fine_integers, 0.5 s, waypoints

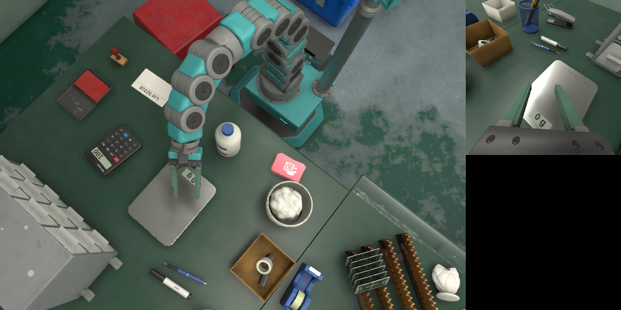R 640 83 91, 58 43 -69, 59 -81 0, 48. Camera 662 265 1060, -19 -15 -97, -64 77 0
63989,8328,9108,-25539,-8301,-10825,4788

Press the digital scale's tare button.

59586,-99,6103,-26079,-5913,-12550,4788
